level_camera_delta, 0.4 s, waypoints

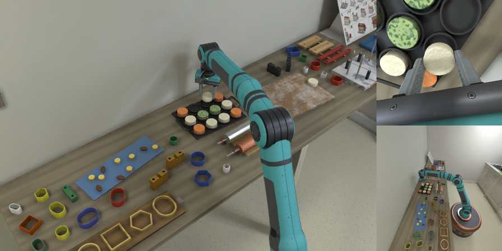R 92 1118 1451, 0 100 0, -96 0 28, 49. Camera 1181, 0 67 74, 100 0 0

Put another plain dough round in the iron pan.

R498504499500501501498
